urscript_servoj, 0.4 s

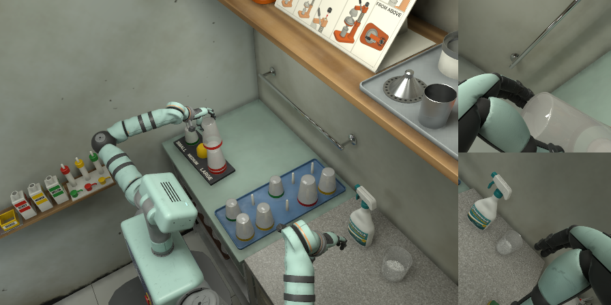R joints 111 95 -56 112 139 -116 85, 411 -297 439, 0 0 -100, 100 0 0, 81, tips 13 -10 103, 18 89 104, 3 90 105. L joints 94 125 -82 116 96 -57 53, 433 516 300, 22 7 -97, -93 -27 -24, 57, tips 13 -5 104, 18 -75 105, 3 -74 105. Torso joints 254. Base. Camera 4 -737 1478, 26 64 -72, 87 -48 -12
servoj([1.9393, 1.6613, -0.9838, 1.9528, 2.4217, -2.0262, 1.4777]) # right
rq_move(0) # right
set_thumb([0.013, -0.010, 0.103]) # right
set_index([0.018, 0.089, 0.104]) # right
set_middle([0.003, 0.090, 0.105]) # right
servoj([1.6466, 2.1769, -1.4346, 2.0174, 1.6777, -0.9903, 0.9306]) # left
rq_move(76) # left
set_thumb([0.013, -0.005, 0.104]) # left
set_index([0.018, -0.075, 0.105]) # left
set_middle([0.003, -0.074, 0.105]) # left
set_torso([0.254])
set_base([0.000, 0.000, 0.0000])

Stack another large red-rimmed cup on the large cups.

servoj([1.6010, 2.1790, -1.4893, 2.0510, 1.5661, -0.8881, 0.9709]) # left
rq_move(122) # left
set_thumb([0.013, -0.015, 0.104]) # left
set_index([0.018, -0.069, 0.105]) # left
set_middle([0.003, -0.069, 0.104]) # left
set_base([0.000, 0.000, -0.0001])
